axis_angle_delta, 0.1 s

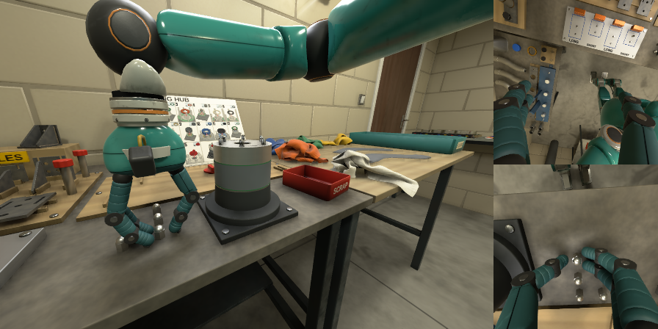R 418 -97 867, 0 0 -100, 18 98 0, 19, tips 0 -20 145, 12 17 146, -12 17 146. L 339 403 1263, 0 0 -100, 0 -100 0, 126, tips 0 75 145, 12 -74 147, -12 -74 147. Base. Head -40 15. Camera 175 -60 1019, 74 -62 -26, -64 -77 0

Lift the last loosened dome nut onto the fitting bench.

right position: 0.0 0.0 0.2; gripper: 2.9; thumb: 0.0 -0.9 0.0; index: 0.0 0.6 0.0; middle: 0.0 0.5 0.0
base: 0.0 0.0 0.0
